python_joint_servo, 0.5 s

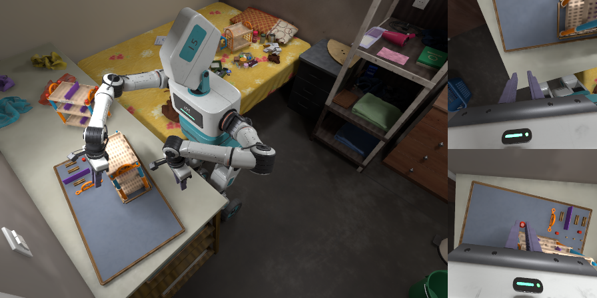R joints 110 7 -102 60 -85 82 57, 628 -40 251, 33 -3 -94, -8 -100 0, 16. L joints 137 49 -117 115 -60 88 49, 379 220 262, 0 0 -100, -15 -99 0, 27. Torso joints 348. Base. Camera 650 701 1218, -44 -41 -80, -70 71 3
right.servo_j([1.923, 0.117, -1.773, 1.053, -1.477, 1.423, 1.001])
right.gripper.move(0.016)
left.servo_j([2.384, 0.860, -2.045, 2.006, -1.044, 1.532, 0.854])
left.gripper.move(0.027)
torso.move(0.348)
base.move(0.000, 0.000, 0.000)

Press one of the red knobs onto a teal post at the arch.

right.servo_j([2.047, 0.177, -1.725, 1.317, -1.417, 1.531, 1.264])
right.gripper.move(0.000)
